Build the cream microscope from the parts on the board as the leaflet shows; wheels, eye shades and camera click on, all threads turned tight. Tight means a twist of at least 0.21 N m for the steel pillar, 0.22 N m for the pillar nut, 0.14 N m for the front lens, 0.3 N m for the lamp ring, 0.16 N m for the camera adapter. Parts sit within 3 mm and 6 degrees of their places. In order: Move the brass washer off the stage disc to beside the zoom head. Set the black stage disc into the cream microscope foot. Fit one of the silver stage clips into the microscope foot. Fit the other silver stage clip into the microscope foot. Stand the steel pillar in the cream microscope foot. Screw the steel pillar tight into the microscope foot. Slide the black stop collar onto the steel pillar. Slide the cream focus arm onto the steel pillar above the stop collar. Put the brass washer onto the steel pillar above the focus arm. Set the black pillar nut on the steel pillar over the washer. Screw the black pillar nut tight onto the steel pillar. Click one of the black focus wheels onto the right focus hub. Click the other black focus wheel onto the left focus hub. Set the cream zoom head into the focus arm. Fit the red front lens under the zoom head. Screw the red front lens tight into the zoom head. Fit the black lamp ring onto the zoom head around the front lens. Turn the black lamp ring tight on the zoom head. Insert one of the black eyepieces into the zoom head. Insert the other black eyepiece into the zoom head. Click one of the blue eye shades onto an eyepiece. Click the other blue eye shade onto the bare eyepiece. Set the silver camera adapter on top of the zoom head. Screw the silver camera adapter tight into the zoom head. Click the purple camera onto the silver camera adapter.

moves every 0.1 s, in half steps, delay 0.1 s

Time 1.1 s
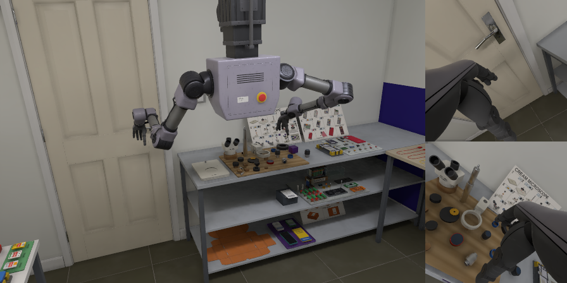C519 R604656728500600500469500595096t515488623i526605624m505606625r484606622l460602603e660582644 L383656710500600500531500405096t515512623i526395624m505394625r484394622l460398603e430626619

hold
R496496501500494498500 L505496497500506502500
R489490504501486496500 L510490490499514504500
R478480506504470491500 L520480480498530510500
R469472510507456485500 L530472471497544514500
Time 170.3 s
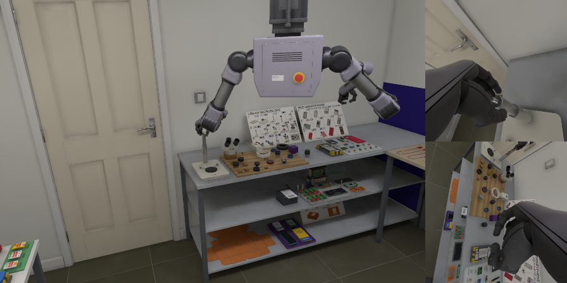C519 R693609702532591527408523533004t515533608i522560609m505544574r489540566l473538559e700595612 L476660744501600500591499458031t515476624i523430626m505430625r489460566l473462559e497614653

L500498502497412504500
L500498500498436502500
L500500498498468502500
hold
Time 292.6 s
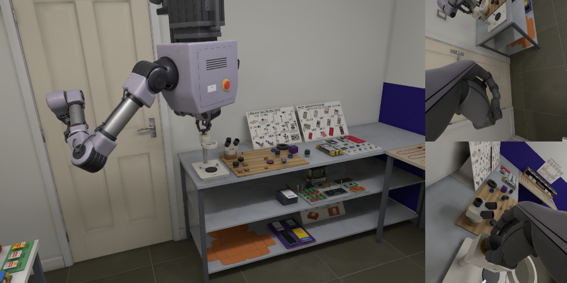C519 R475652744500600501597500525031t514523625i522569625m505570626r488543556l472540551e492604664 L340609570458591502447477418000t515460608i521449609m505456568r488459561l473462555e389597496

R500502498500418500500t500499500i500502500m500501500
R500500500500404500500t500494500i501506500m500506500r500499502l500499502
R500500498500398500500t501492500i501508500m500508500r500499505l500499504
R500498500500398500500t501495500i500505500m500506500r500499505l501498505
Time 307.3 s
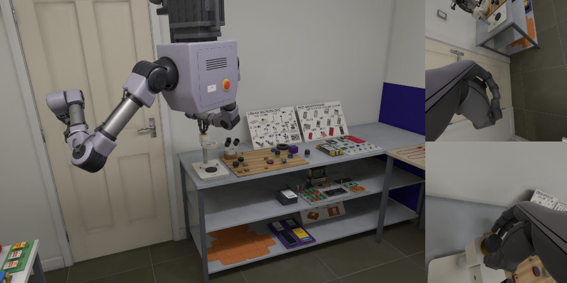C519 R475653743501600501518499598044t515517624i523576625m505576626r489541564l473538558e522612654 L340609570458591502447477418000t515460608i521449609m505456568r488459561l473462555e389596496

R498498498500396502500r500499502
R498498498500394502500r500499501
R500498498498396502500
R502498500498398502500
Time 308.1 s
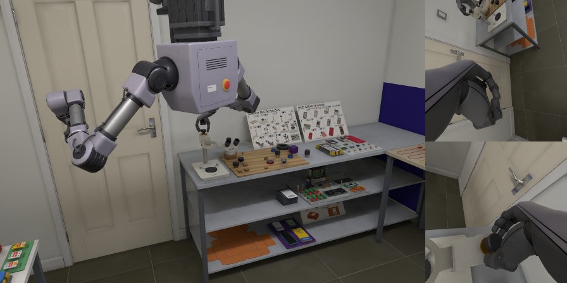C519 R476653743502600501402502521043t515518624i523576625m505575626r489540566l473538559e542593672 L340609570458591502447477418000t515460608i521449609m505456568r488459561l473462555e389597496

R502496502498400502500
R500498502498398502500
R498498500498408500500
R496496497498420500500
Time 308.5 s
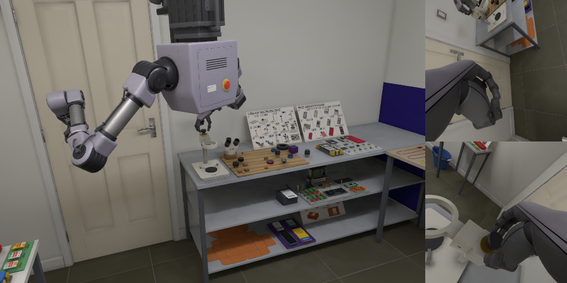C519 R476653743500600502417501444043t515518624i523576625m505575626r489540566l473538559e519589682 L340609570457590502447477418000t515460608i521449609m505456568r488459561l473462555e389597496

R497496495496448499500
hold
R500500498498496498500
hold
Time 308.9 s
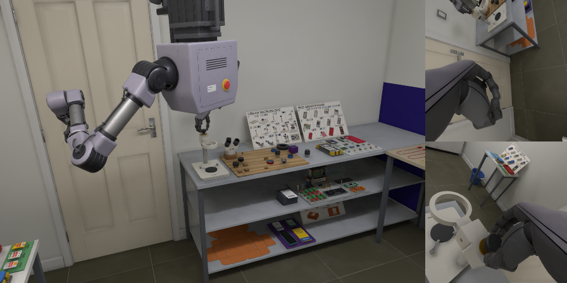C519 R476653743500600501427500432043t515518624i523576625m505575626r489540566l473538559e508584686 L340609570458591502447477418000t515460608i521449609m505456568r488459561l473462555e389597496

hold
R498500498m500499500
R498500498498502498500t500504500i500496500m500495500
Rt500505500i499493500
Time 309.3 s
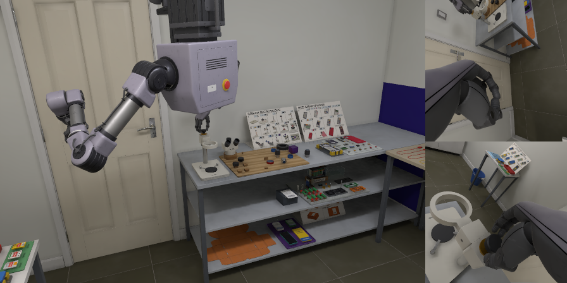C519 R476653742501600500427501432042t515518624i523575625m505574626r489540566l473538559e508585686 L340609570458591502447477418000t515460608i521449609m505456568r488459561l473462555e389597496

R500500500500504500500i500496500m500494500
R500500500500508500500t500504500i500496500m500495500
R500502500500516500500t500499500i500496500
R500500500500536500500t501510498i500496499m500495498r500500499
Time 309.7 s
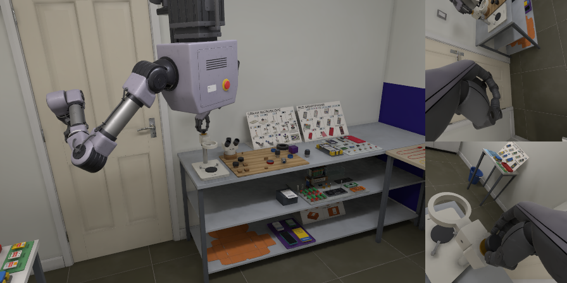C519 R476653743501600500422501437032t515521624i522569625m505568626r489540566l473538559e511586685 L340609570458591502447477418000t515460608i521449609m505456568r488459561l473462555e389596496

R502502500500558500500t502521495i499492498m500492496r500500497l500500497
R502502500502582500500t503528492i499489497m500489495
R500500498502596502500t504528491i499487497m500487495r500500497
R498500498502600502500t504529490i499485496m500485494r500500497l500500498
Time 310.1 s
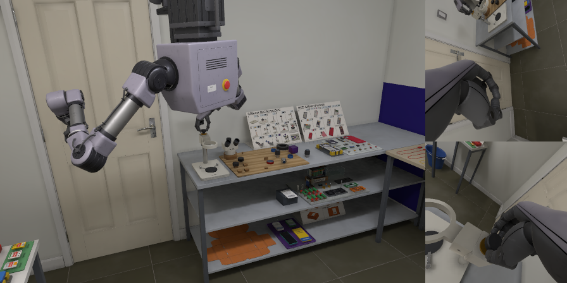C519 R476653743502600500401502489028t514525624i522568625m505568625r489540563l473538556e534592677 L340609570458591502447477418000t515460608i521449609m505456568r488459561l473462555e389596496

R498500498500600502500t504531488i499484495m500483493l500500498
R498500498502600502500t504529489i499485495m500485493r500500497l500500498
R496500499504600503500t504525492i499487497m500487495r500501497l500501498
R496500499504600503500t504522493i499489497m500488495l500501498
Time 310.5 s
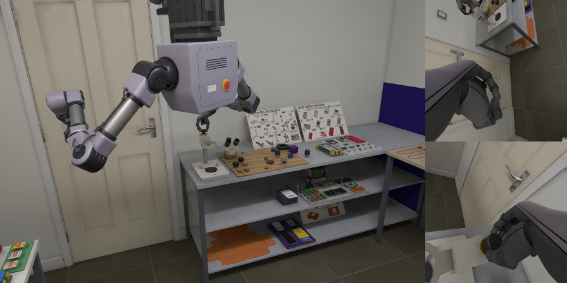C519 R476653743501600499420501559028t514525624i522568625m505568625r489540559l473538554e545597666 L340609570458591502447477418000t515460608i521449609m505456568r488459561l473462555e389596496

R498500500502602500500t504521494m500489496r500501498l500501498
R498500502502604500500t504518495i499490497r500501498l500501498
R498500502502606500500t503517495i499491497m500490496l500501498
R498500502502606498500m500490497r500501499
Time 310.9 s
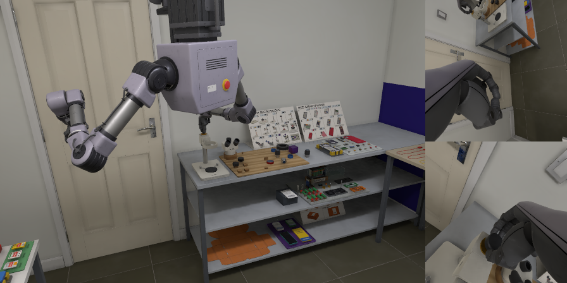C519 R475653743500600499484501599028t515525624i522569625m505568625r488542557l472540552e533609656 L340609570458591502447477418000t515460608i521449609m505456568r488459561l473462555e389597496

R498500502500606498500t503519494i499490497m500489496r500501499
R500500502500604498500t503523493i499488497m500487496
R500500502501606496500t504527491i499486496m500486494
R500500502501604496500
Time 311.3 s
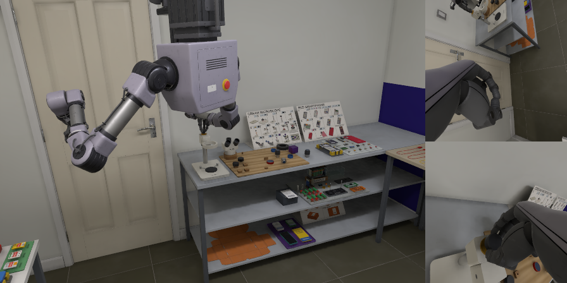C519 R475653743499600500558501581028t515525624i522568625m505568625r488543556l472540551e509612656 L340609570457590502447477418000t515460608i521449609m505456568r488459561l473462555e389597496

R500500502500604498500
R500500500500594498500m500487495
R500498500498576498500
R500498500498548498500t504525492i499488497m500488496
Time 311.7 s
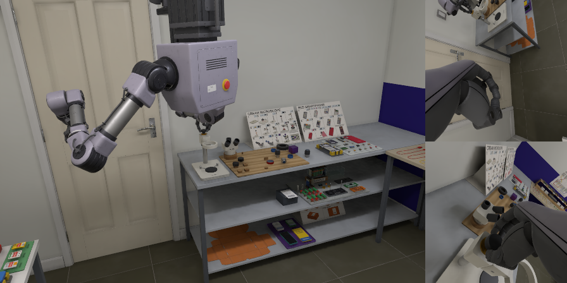C519 R475653743499600500597501526028t515525624i522568625m505568625r488543556l472540551e491603665 L340609570457590502447477418000t515460608i521449609m505456568r488459561l473462555e389597496

hold
R500498500500504498500t503523493i499489497
Rm500489496
Rt502519495i499490498m500490497
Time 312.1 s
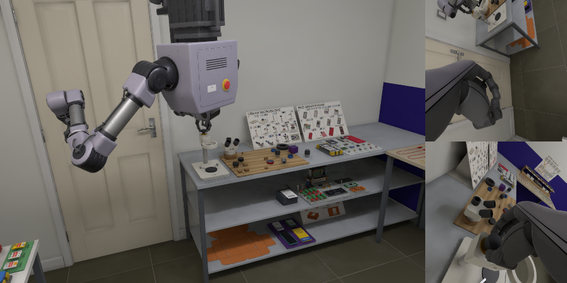C519 R475653743500600500598500518028t515525624i522568625m505568625r488543556l472540551e489602666 L340609570458591502447477418000t515460608i521449609m505456568r488459561l473462555e389597496

R500500500500498500500t501508498i500496499m500496498
R500500500500496500500t500499500i500501500m500500499
R502500500500496500500m500501500
R500500500500494500500
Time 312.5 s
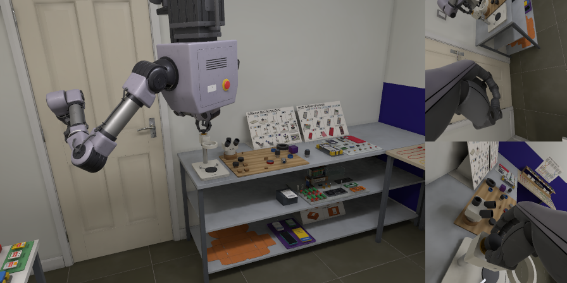C519 R476653743500600500598500520032t515523624i523570625m505569625r488543556l472540551e490602666 L340609570458591502447477418000t515460608i521449609m505456568r488459561l473462555e389597496

R500500500500474500500t500499500i500501500m500501500
R500502500500448500500t500498500i500502500m500502500
R500502500498422500500t500494500i501506500m500506500r500499502l500499502
R498500500498406500500t500494500m500506500r500499505l500499504
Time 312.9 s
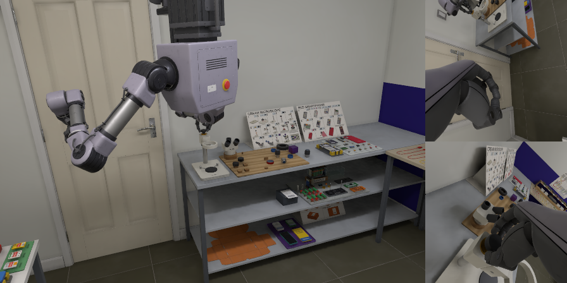C519 R475653743500600500584500554036t515521624i523572625m505572625r488542556l472540551e498608660 L340609570458591502447477418000t515460608i521449609m505456568r488459561l473462555e389596496

R498500498500396500500t500496500i500503500m500504500r500497506l501498505
R500500498502394500500t500499500i500501500r500498506l500498505
R500500498500396502500r500499505l500499504
R500500498500396502500r500500504l500500503
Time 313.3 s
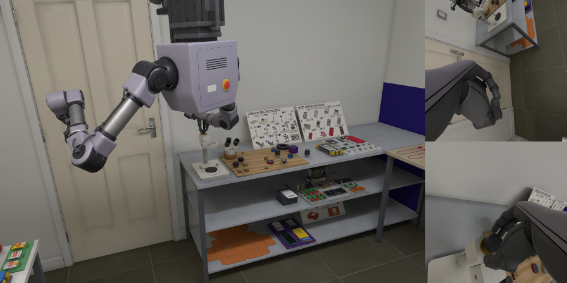C519 R475653743501600500522500598044t515517624i523576625m505576625r489540563l473537557e520612654 L340609570458591502447477418000t515460608i521449609m505456568r488459561l473462555e389596496

R500500498500396502500l500500502
R498500498500396502500
R500498498497396504500
R502498498497396504500
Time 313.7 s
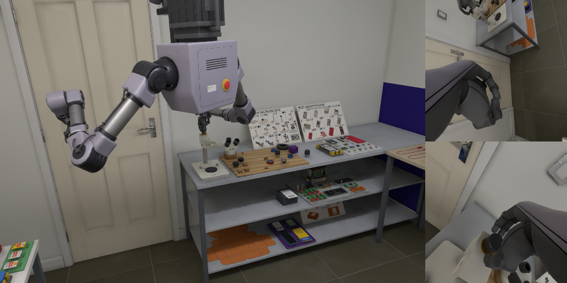C519 R475653742502600500445501584044t515517624i523576625m505576625r489540566l473537559e541604660 L340609570458591502447477418000t515460608i521449609m505456568r488459561l473462555e389596496

R502498500500400502500
R502498500498402502500
R502498502498406502500
R504496503498402502500
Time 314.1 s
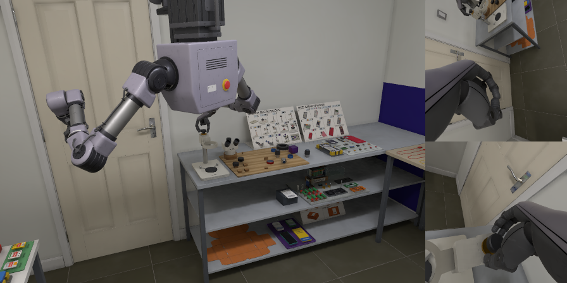C519 R476653742502600501403502525044t515517624i523576625m505576625r489540566l473537559e543594671 L340609570458591502447477418000t515460608i521449609m505456568r488459561l473462555e389597496

R502498502496398501500
R500498502496398501500
R498496500498404502500
R498496498498418500500
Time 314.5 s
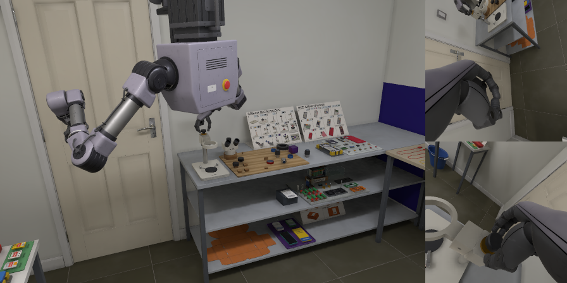C519 R476653743500600502412501452044t515517624i523576625m505576625r489540566l473537559e520590682 L340609570457590502447477418000t515460608i521449609m505456568r488459561l473462555e389597496

R497498495496444499500
R497498495496474497500
hold
hold
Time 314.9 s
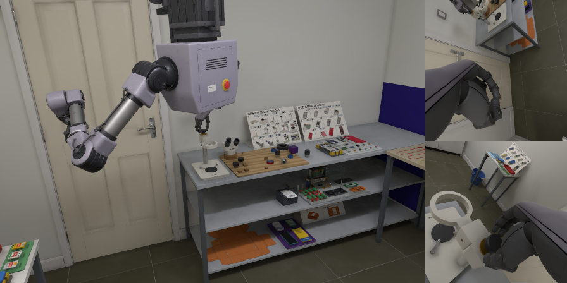C519 R476653742500600501428501431044t515517624i523576625m505576625r489540566l473537559e507584686 L340609570458591502447477418000t515460608i521449609m505456568r488459561l473462555e389597496

hold
hold
R500498500500502502500t500501500i500499500m500498500
Rt500505500i500495500m500495500
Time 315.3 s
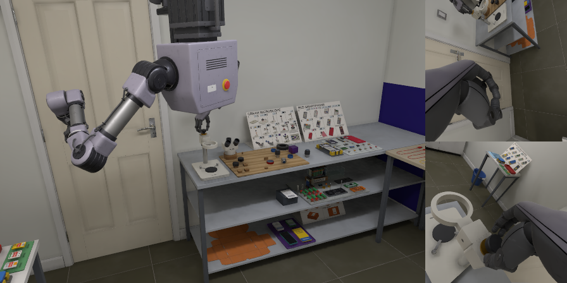C519 R476653742500600500427500432043t515517624i523576625m505576625r489540566l473537559e508585686 L340609570458591502447477418000t515460608i521449609m505456568r488459561l473462555e389597496

R500500500500502502500t500508500i500496500
R498500500500504500500t500504500i500496500m500495500
R500500500500508500500t500499500i500496500m500495500
R500502500500516500500i500496500m500495500
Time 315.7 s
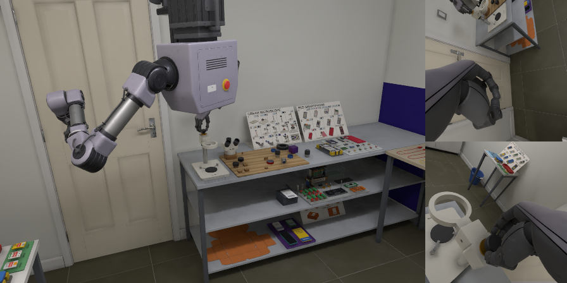C519 R476653742500600500425500434034t515521624i523570625m505570625r489540566l473537559e510586686 L340609570458591502447477418000t515460608i521449609m505456568r488459561l473462555e389597496

R500500502500536500500i500496500
R502500500500558500500t501515498i500495499m500494498r500500499l500500499
R502502498500582500500t503531491i499488496m500487494r500500497l500500498
R500500500500592502500t505542483i499481493m500481490l500500497
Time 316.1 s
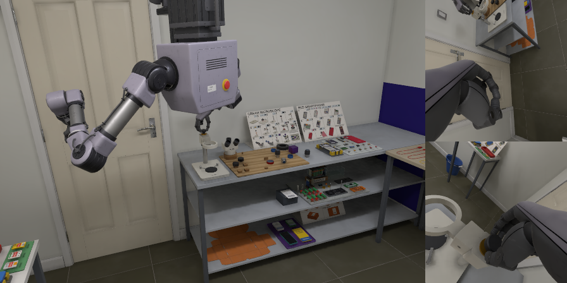C519 R476653743501600501404501471029t515524624i522568625m505568625r489540565l473537558e527591679 L340609570458591502447477418000t515460608i521449609m505456568r488459561l473462555e389596496

R498500498499572504500t504537485i499482494m500481491r500500497
R498500498499546504500t504536486i498481494m500480491r500500497l500500498
R498500500500536502500t505533488i499483495m500481492l500500498
R498500500502532500500t505529490i499485496m500484494r500500497l500500498
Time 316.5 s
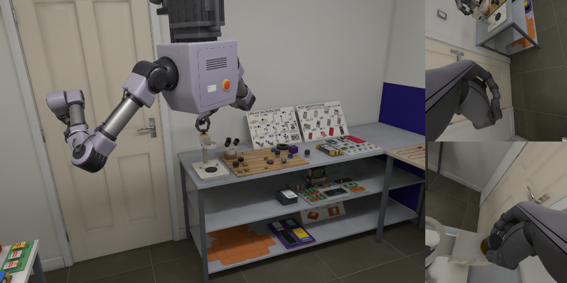C519 R476653742500600499401500512028t513525624i522567625m505568625r489540561l473537555e540593673 L340609570458591502447477418000t515460608i521449609m505456568r488459561l473462555e389596496

R498500500502532500500t505525492i499489497m500486495r500501497l500500498
R498500500500532502500t505520495i499491498m500489497l500501498
R498500500500550502500t504516496i499493498m500490497r500501498l500501498
R498500500500574500500t503514497i499494498m500491497r500501498l500501498
